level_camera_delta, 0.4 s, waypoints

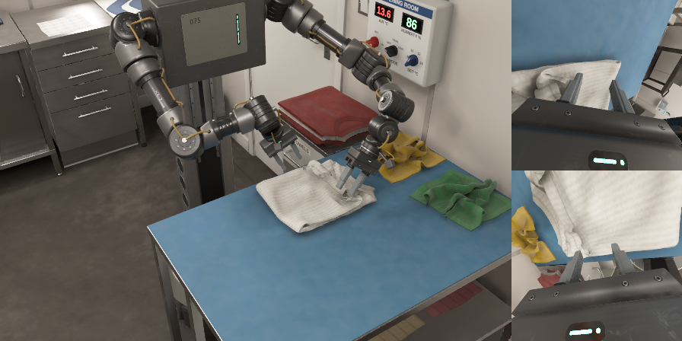R 73 1034 1508, 42 90 10, -84 43 -35, 53. L 236 1025 1339, -53 78 -33, -73 -62 -29, 50. Base. Camera 1959, -2 58 82, 100 4 0

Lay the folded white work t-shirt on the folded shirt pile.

R499500500500500500500 L499499500500500500500 B500500384
